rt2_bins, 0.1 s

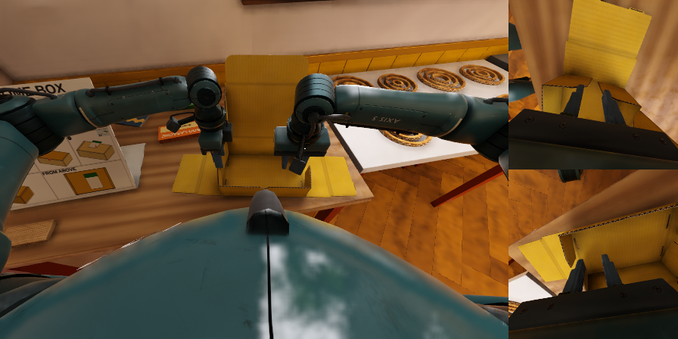R 397 -82 105, 13 -1 -99, -2 100 -1, 32. L 426 118 82, -3 -1 -100, 100 3 -3, 35. Base. Head 3 55. Camera 99 4 490, 58 3 -81, 5 -100 0

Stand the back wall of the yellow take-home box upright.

0 127 105 127 128 128 128 254 128 128 127 128 127 129 166 128 128 128 128 128
